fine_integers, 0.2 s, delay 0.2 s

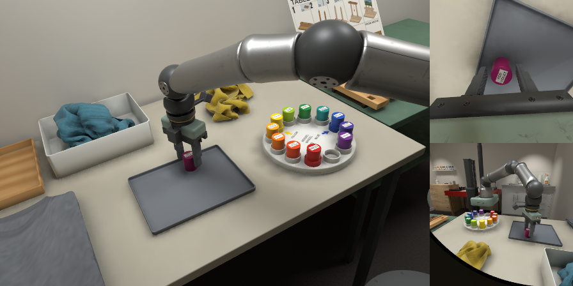R 481 -513 800, -1 0 -100, -39 92 0, 50. Base. Camera 715 156 1361, -34 -73 -60, -87 48 -9
48073,-51279,79999,6172,-30724,26,5037,0,0,0

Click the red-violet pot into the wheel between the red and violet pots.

48071,-51279,80101,6172,-30728,32,2359,-8,-1,0
